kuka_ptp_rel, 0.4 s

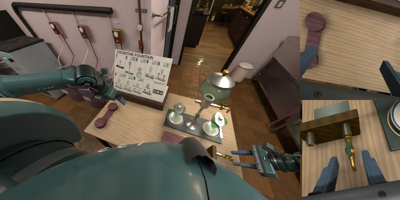R joints 49 74 -89 88 -47 52 -108, 354 -331 78, 0 67 -74, 100 0 0, 40. L joints 24 86 -35 135 -116 72 51, 366 330 243, 34 0 -94, 0 -100 0, 110. Torso joints 496. Base. Head 20 49. Camera 103 27 642, 62 23 -75, 35 -94 0

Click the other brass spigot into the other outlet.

R: PTP_REL {A1 -1.06, A2 -1.83, A3 -0.30, A4 -0.41, A5 -0.37, A6 -1.93, A7 0.16}
L: PTP_REL {A1 0.02, A2 -0.04, A3 0.00, A4 0.00, A5 -0.01, A6 0.05, A7 0.00}
